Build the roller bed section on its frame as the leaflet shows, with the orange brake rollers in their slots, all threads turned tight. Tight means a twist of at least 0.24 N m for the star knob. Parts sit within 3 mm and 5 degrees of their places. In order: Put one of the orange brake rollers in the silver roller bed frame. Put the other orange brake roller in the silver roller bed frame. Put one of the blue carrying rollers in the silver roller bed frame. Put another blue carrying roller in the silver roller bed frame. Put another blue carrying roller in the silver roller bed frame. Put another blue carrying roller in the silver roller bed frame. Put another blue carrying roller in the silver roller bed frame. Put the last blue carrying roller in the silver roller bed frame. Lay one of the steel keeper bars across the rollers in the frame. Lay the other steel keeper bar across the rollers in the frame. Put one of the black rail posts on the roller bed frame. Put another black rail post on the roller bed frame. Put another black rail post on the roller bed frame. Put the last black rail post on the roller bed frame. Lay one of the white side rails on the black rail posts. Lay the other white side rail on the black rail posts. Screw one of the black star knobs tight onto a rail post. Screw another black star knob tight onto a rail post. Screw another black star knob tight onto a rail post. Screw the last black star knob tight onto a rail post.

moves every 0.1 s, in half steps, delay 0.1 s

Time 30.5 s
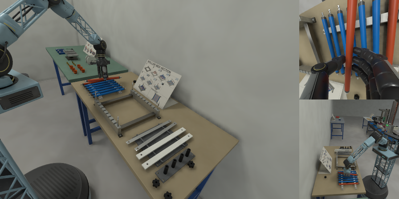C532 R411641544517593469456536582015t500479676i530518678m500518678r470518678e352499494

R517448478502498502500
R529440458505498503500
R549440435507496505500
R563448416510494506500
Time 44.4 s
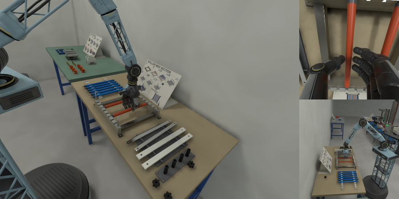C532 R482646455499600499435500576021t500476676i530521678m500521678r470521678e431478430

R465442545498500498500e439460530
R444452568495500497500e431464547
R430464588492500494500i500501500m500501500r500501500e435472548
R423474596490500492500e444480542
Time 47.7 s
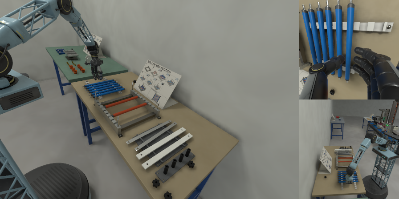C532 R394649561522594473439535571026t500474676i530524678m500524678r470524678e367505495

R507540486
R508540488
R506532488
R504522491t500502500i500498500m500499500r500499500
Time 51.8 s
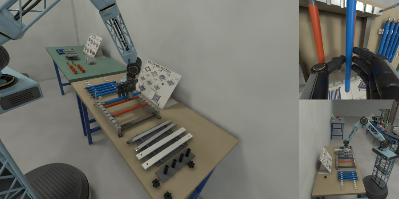C532 R470639469477594526439465571015t500479675i530517678m500517678r470518678e434476420

R503520495
R500510500
hold
hold
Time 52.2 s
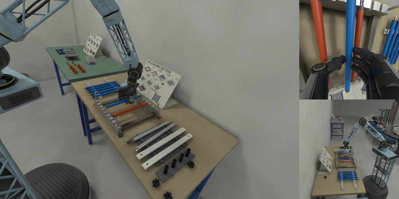C532 R471643468477593527440464571015t500479675i530517678m500517678r470518678e436478420

hold
R500510502
R499520504
R499528504
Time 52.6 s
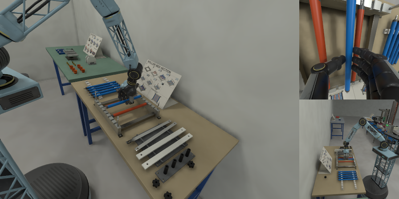C532 R471645468477594527440465571015t500479675i530517678m500517678r470518678e437480420

R500530502t500510497i500493498m500495498r500494498
R500524500t500503499i500498499m500498499r500498499
R500516500500502500500t500499500i500501500m500501500r500501500
hold
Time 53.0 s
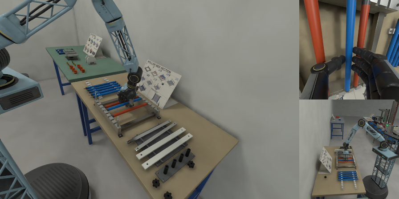C532 R471650469477594527440465572017t500477676i530518678m500518678r470518678e440484421

Ri500501500m500501500r500501500
R500500500t500500499i500502500m500501500r500502500
Rt500499499i500502500m500502500
Ri500502500m500502500r500502500
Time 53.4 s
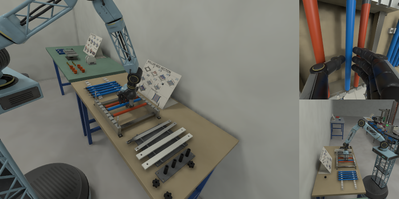C532 R471650468477594527440465572019t500476676i530518678m500519678r470519678e440484421

Ri500502500m500502500r500502500
Ri500502500m500502500
R500498500t500501500i500502500
R503486497
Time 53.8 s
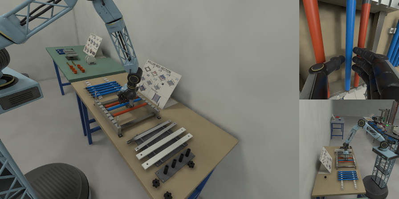C532 R471650468477594527440465572021t500476675i530519678m500520677r470520677e440484421

R505468493t500499501i500504501m500503501r500503501
R503450495498500500500i500504501
R497440505498500498500i500503500
R476442530493498495500t500499500e442454534
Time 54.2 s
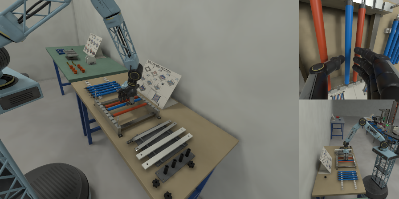C532 R472643468477594526440465572024t500475676i530523678m500522678r470523678e437480420

R453452556488498492500m500501500r500501500e428454560
R434464581483500488500e423458569
R425474593479500482500e423466569
R424484591478500483500e426476572
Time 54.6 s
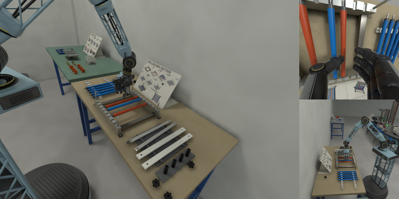C532 R462634480484597518438476575026t500474676i530524678m500523678r470523678e424470429

R428490588479498482500e427488576
R431494586479498482500e428496578
R431498584478500483500e428504580
R429500586478500483500e431512582
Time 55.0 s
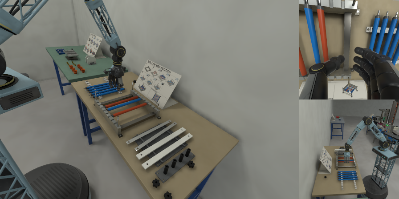C532 R446632499498600501435498576026t500474676i530524678m500523678r470524678e405467447

R425504593477500481500e435522583
R418508599477500481500e443532581
R418512601479500480500e448542580
R422514598481500482500
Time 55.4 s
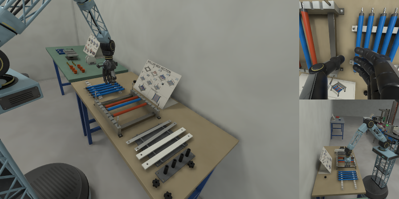C532 R432633516509599487436516575026t500474676i530524678m500523678r470524678e396471460

R420516596484500485500
R416518599485498489500
R418522599488498491500
R423526596492500492500
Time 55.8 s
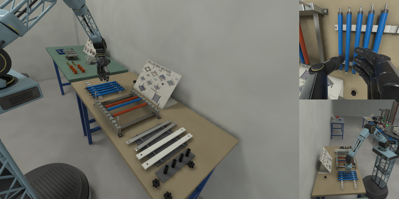C532 R413637538520595475438532572026t500474676i530524678m500523678r470524678e379485481

R431530582497500495500
R443530564
R463532543500500500500
R481534525
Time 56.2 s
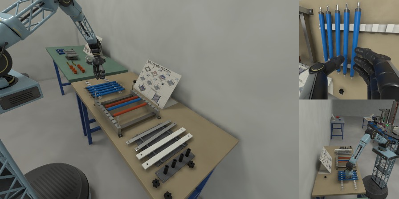C532 R401642552522594473439535571026t500474676i530524678m500524678r470524678e373495489

R492532510
R500522502
R503512497
hold
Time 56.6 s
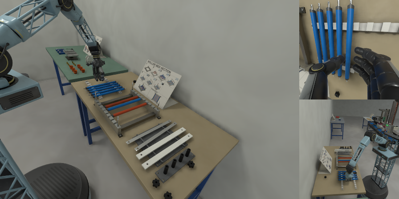C532 R400648554522594473439535571026t500474676i530524678m500523678r470524678e371501492

hold
hold
R501514494
R501530487500500498500
R504542483
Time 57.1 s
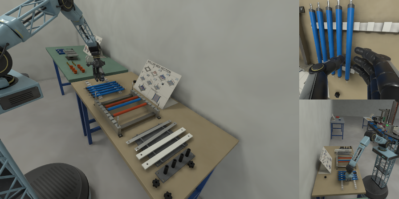C532 R400649553522594473439535571026t500474676i530524678m500523678r470524678e372501492

R505542485
R508534488
R506522492t500501500i500499500m500498500r500498500
R503510497t500505500i500495500m500495500r500495500
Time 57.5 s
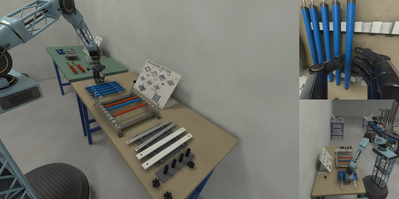C532 R401657550523593472439536571026t500474676i530524678m500523678r470524678e372505494

R500504498
R500502498t500505500i500495500m500495500r500495500
Rt500499500i500495500m500495500r500495500
R500500500i500495500m500499500r500499500
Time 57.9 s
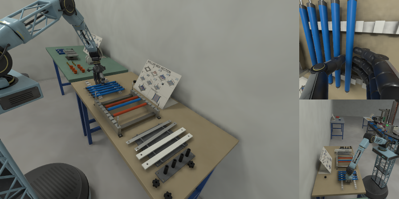C532 R402659550523593473439536571018t500478676i530520678m500519678r470519678e372506495

Rt500504498i500499499m500498499r500498499
Rt500512496i500499498m500497498r500497498
Rt500517495i500496498m500494498r500494498
R500496500t500516495i500494498r500493498
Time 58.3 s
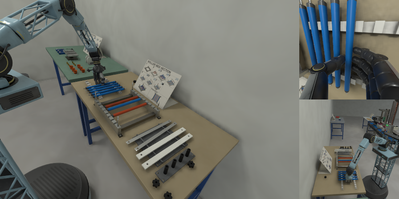C532 R402659550523593473439536571016t500478675i530519678m500518678r470518678e372506495

R500482500t500514495i500493498m500493497r500492497
R502464498t500512495m500491497
R510436490i500492497
R519416477
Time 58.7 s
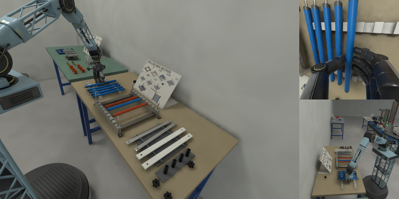C532 R402652549523594473439535571015t500480675i530519678m500519678r470518678e372501492

R537406457
R553410435502500502500
R569422416503500503500
R577436408503502503500
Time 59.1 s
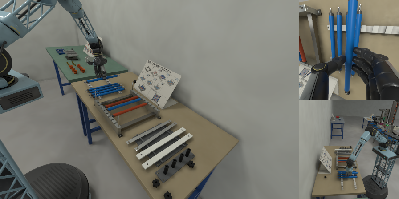C532 R412634537522594475439533572015t500480675i530519678m500519678r470518678e377483479

R580450404503502505500
R582462401503500505500
R585470398505500505500
R585478396508500506500
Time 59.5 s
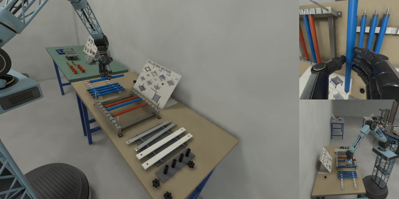C532 R427626519519596478438529573015t500480675i530519678m500518678r470518678e384473468

R585484396508500506500
R585490396508500508500
R583496399508502508500
R583502399508502508500
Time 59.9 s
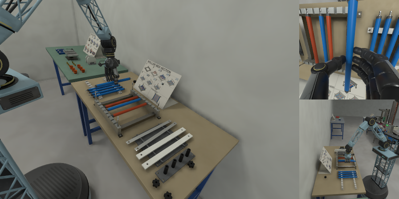C532 R445624498514598484436521574015t500480675i530519678m500518678r470518678e395465452

R582508401508500506500
R582514401508500506500
R578526402508500506500e566510438
R579536404508500506500e571520441
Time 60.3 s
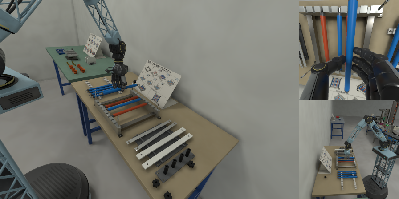C532 R464627476508599490436513576015t500480675i530519678m500518678r470518678e412464434

R566546421505500505500e565528454
R550550441505500503500e556532469
R527548465502500502500
R514542480
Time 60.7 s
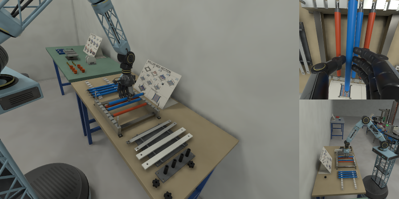C532 R475636463505600493435508576015t500480675i530519678m500518678r470518678e422469428

R506532492
R502522498
R500510500
hold
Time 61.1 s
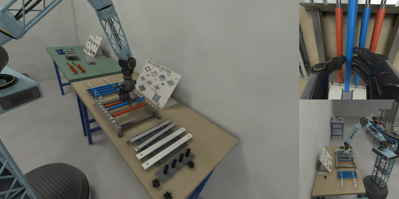C532 R476643462505600493435508576015t500480675i530519678m500518678r470518678e427474429

hold
hold
R500508500
R500516502500498500500
R500524502
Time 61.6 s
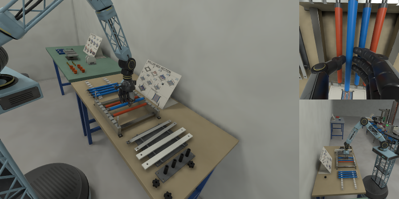C532 R476645462505600493435508576015t500480675i530519678m500518678r470518678e428475430

R500524502t500509497i500494498m500494498r500494498
R500518500t500503499i500498499m500498499r500498499
R500514500t500500499i500501500m500501500r500501500
Rt500500499i500502500m500502500r500502500
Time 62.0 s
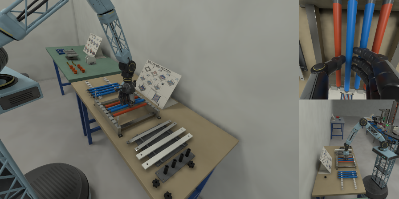C532 R476647462505600494435508575016t500479676i530518677m500518678r470518678e430477431

Rt500499500
Ri500503501m500503501r500503501
R498512500t500498501i500504501m500504501r500504501
hold
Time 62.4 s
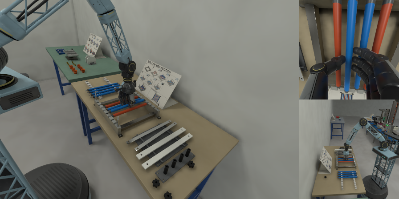C532 R476647462505600494435508575016t500478675i530519677m500518677r470518677e430477430

Ri500505501m500505501r500505501
Ri500505501
R498510500500500502500t500497501i500506501m500506501r500505501
R496506499503500505500m500506502r500506502
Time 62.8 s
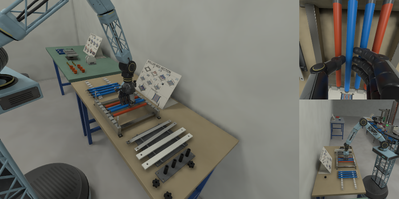C532 R477647462505600494435508575017t500479675i530519677m500519677r470519677e430477430

R496504499506502507500t500496501i500506502m500506502
R496502499505502505500r500506502
R494500499505502505500t500495502i500505502m500505502
hold
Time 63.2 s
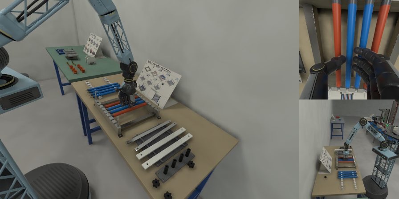C532 R476647462501600498435503576020t500478675i530522678m500521678r470521678e433477425

R496502499503500503500
hold
Rt500501501i500498500m500496500r500497500
Rt500504501i500495500m500494500r500495500
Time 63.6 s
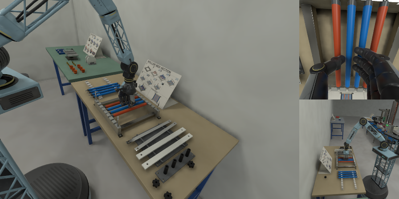C532 R476647461500600499435500576022t500477675i530523678m500522679r470522678e434477422

Rt500504500m500493499r500494500
Rt500505500i500495500m500493499r500494500
Rt500505500i500495500m500493499r500494500
Rt500505500i500495500r500494500
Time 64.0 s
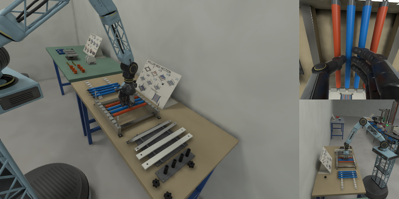C532 R476647461499600499435500576009t500481676i530516678m500514678r470515679e434478422

Rt500500499i500495500m500500499r500499500
Rt500499499i500495500m500500499
Rt500503499i500499500m500498500r500497499
Rt500508498i500498499m500496499r500494498
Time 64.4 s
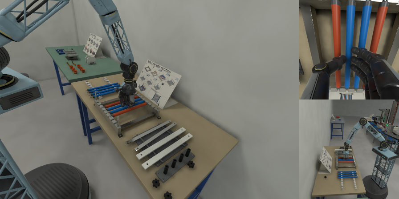C532 R476647461499600499435500576010t500481676i530513679m500514678r470514679e434478422

hold
hold
Rm500496499
Ri500497499
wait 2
R498486500t500502499i500499499m500498499r500498499
R494472508t500499500i500501500m500501500r500501500
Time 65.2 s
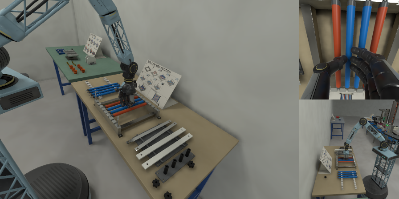C532 R476647461499600499435500576006t500484676i530513678m500513678r470513679e434478422

R479462525500500498500
R462462550497500497500t500494501i500506501m500506501r500507501
R441468575493500495500t500492500i500508500m500509500r500509500e453478548
R426476591490500492500t500490500i500510500m500510500r500510500e460488550
